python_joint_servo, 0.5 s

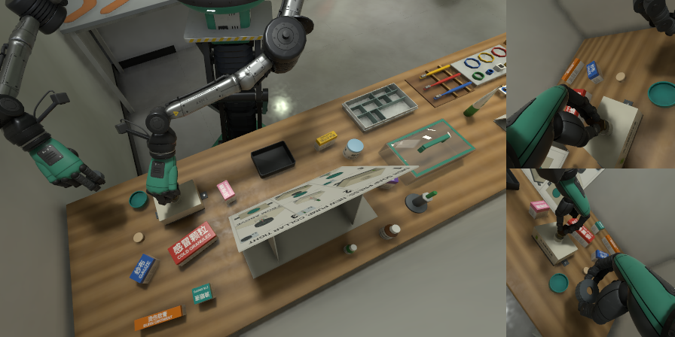R joints 36 65 -40 86 94 -57 -43, 501 -356 972, 0 -1 -100, 69 73 -1, 34, tips 15 22 124, 24 71 125, 6 72 125, -10 43 56, -22 42 51. L joints 63 -8 -85 57 28 -64 65, 523 -166 914, 0 1 -100, -98 19 0, 3, tips 16 -37 124, 24 -54 125, 7 -57 125, -10 -41 58, -21 -40 53. Torso joints 377. Base. Camera 764 99 1517, -46 -4 -89, 0 100 -4
right.servo_j([0.627, 1.137, -0.693, 1.493, 1.642, -1.001, -0.755])
right.gripper.move(0.034)
right.move_thumb(0.015, 0.022, 0.124)
right.move_index(0.024, 0.071, 0.125)
right.move_middle(0.006, 0.072, 0.125)
right.move_ring(-0.010, 0.043, 0.056)
right.move_little(-0.022, 0.042, 0.051)
left.servo_j([1.101, -0.142, -1.492, 0.995, 0.495, -1.111, 1.142])
left.gripper.move(0.003)
left.move_thumb(0.016, -0.037, 0.124)
left.move_index(0.024, -0.054, 0.125)
left.move_middle(0.007, -0.057, 0.125)
left.move_ring(-0.010, -0.041, 0.058)
left.move_little(-0.021, -0.040, 0.053)
torso.move(0.377)
base.move(0.000, 0.000, 0.000)

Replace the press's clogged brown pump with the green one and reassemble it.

right.servo_j([0.628, 1.139, -0.693, 1.497, 1.640, -1.002, -0.751])
right.gripper.move(0.020)
right.move_thumb(0.017, 0.044, 0.118)
right.move_index(0.022, 0.058, 0.122)
right.move_middle(0.006, 0.062, 0.122)
left.servo_j([1.241, 0.021, -1.504, 1.357, 0.577, -1.399, 1.164])
left.gripper.move(0.000)
left.move_thumb(0.017, -0.051, 0.119)
left.move_index(0.023, -0.049, 0.123)
left.move_middle(0.006, -0.048, 0.122)
left.move_ring(-0.010, -0.042, 0.056)
left.move_little(-0.021, -0.041, 0.052)
